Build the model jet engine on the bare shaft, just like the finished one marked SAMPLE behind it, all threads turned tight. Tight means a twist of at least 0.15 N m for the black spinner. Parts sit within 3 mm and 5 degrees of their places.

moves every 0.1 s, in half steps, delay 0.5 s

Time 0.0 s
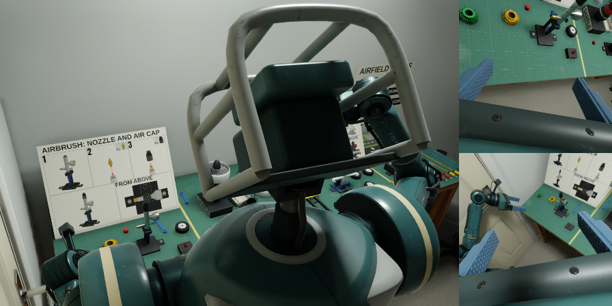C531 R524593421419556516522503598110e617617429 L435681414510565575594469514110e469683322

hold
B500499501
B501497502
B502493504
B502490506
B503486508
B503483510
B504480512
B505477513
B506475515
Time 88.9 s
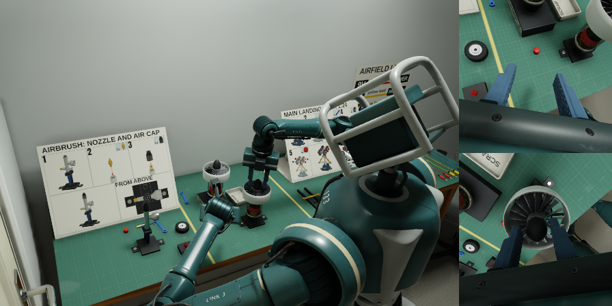C531 R534683504500600500600500496037e603639532 L505692473503571570600500496052e479671365

R500500500500388500500e500494500
R500500500501388498500
R500500500502388501500
R500500500502388501500
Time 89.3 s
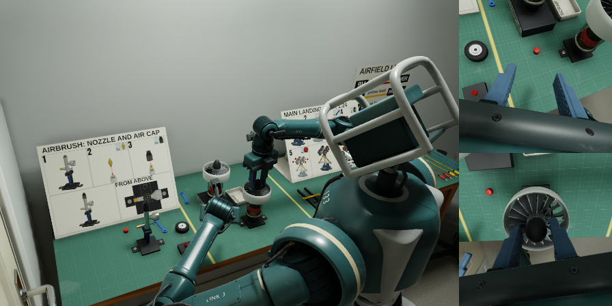C531 R534683504500600500572500570037e603639532 L505692473503571570600500496052e479671365

R500500500500388500500
R500500500501388498500
R500500500501388498500
R500500500502388501500
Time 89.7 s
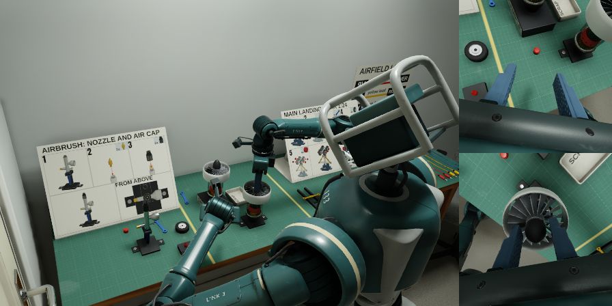C531 R534683504500600500499500600037e603638532 L505692473503571570600500496052e479671365

R500500500502390501500
R500500500500390500500
R500500500501388498500
R500500500501390498500e502492501
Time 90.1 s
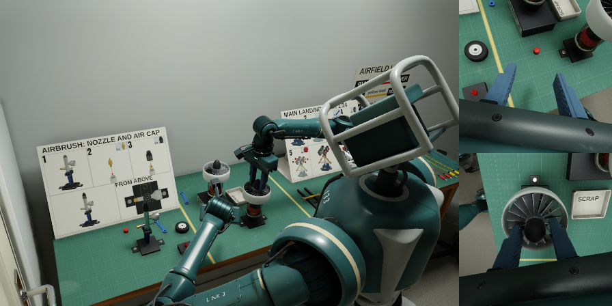C531 R534683504500600500427500568037e603638532 L505692473503571570600500496052e479671365

R500500500500424500500
R500500500500468500500
hold
R500500500
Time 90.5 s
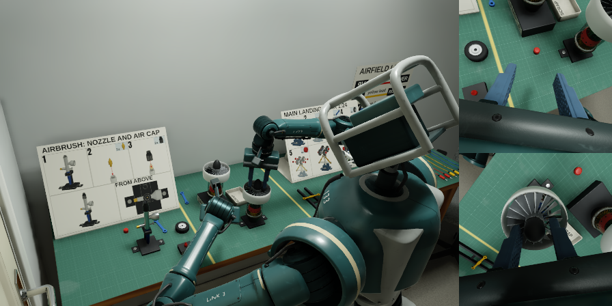C531 R534683504499600500400499494037e603638532 L505692473503571570600500496052e479671365

R500500500500502500482
hold
hold
hold
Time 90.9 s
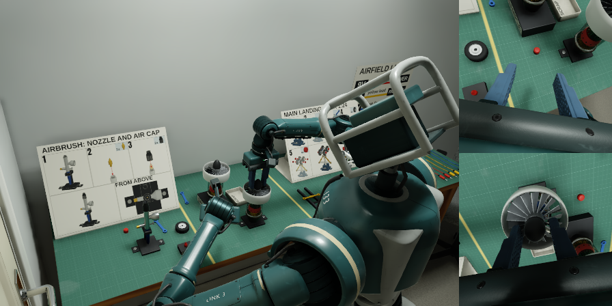C531 R534683504500600500413500451037e603638532 L505692473503571570600500496052e479671365

R498500499500502500500
R498500499499536502500
R497500500499578502500
R497500500499604502490
R497500500499610502500
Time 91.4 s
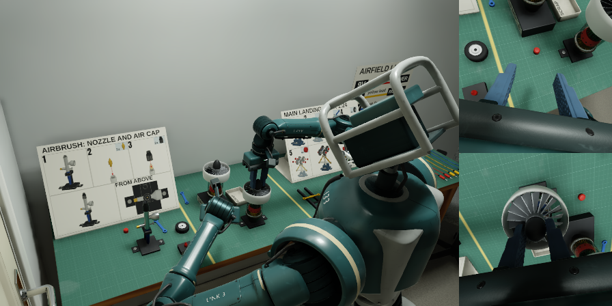C531 R534683504500600500412500452027e603638532 L505692473503571570600500496052e479671365

R497500500499612502500
R497500500499614502500
R496500499499612502500
R496500499499612502500
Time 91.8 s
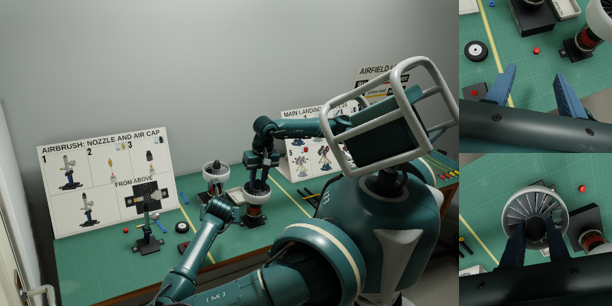C531 R534683504500600500403500477027e603638532 L505692473503571570600500496052e479671365

R496500499499612502500
R496500499499612502500
R496500499499612502500
R494500501499612502500e500496500
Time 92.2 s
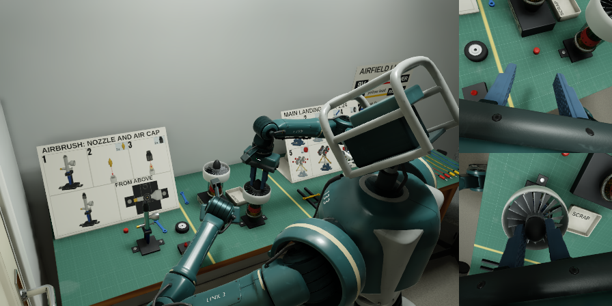C531 R534683504500600500416500554027e603638532 L505692473503571570600500496052e479671365

R496500502499612502500
R496500502499612502500
R496500502499612502500
R496500502499612502500
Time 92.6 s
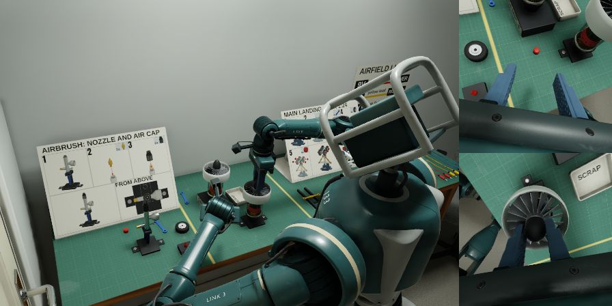C531 R534683504500600500481500598027e603639532 L505692473503571570600500496052e479671365

R496500502500612503500
R496500502500614503500
R496500502499612502500
R496500502499612502500
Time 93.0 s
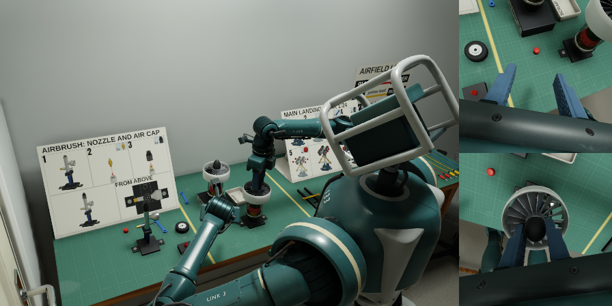C531 R534683504500600500558500582027e603638532 L505692473503571570600500496052e479671365

R496500502499612502500e502494501
R497500503499610502500
R497500503500576503500
R499500502502534501500
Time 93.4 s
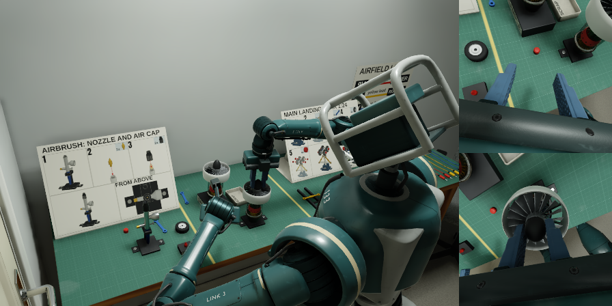C531 R534683504500600500599500514027e603639532 L505692473503571570600500496052e479671365

hold
hold
R499500502500500500511
hold
